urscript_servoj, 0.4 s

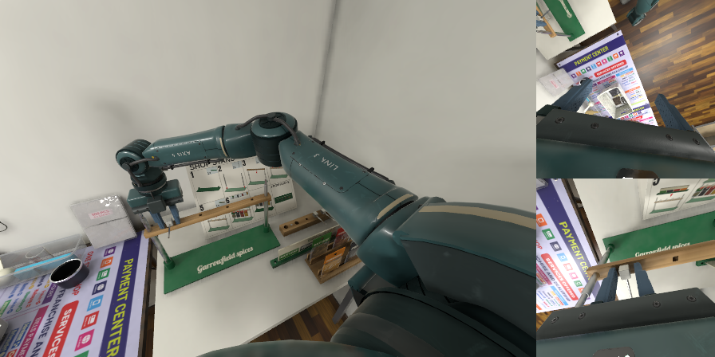R joints 97 7 -106 64 -77 80 65, 545 -15 209, 0 0 -100, -18 -98 0, 30. L joints 164 53 -125 95 -48 115 -99, 337 318 553, -1 0 -100, -68 73 1, 110. Torso joints 440. Base. Head -35 35. Camera 102 -50 604, 67 -46 -58, -57 -82 0
servoj([1.6863, 0.1181, -1.8414, 1.1110, -1.3494, 1.3942, 1.1339]) # right
rq_move(186) # right
servoj([2.8562, 0.9288, -2.1824, 1.6496, -0.8348, 2.0119, -1.7343]) # left
rq_move(0) # left
set_torso([0.440])
set_base([0.000, 0.000, 0.0000])
set_head([-0.6068, 0.6190])

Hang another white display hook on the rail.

servoj([1.7202, 0.1251, -1.8320, 1.1219, -1.3317, 1.4196, 1.1328]) # right
servoj([2.8575, 0.9300, -2.1824, 1.6516, -0.8347, 2.0120, -1.7332]) # left
set_head([-0.6043, 0.6177])
